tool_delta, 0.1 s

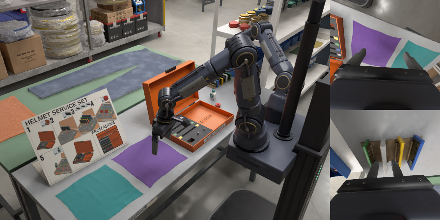R 391 900 1884, -17 97 17, -71 0 -71, 37. L -13 793 973, -9 99 5, -47 0 -88, 110. Base. Camera 976, 0 54 84, 100 0 0

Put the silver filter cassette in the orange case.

R499500512500500500500 L500500500 B500500500
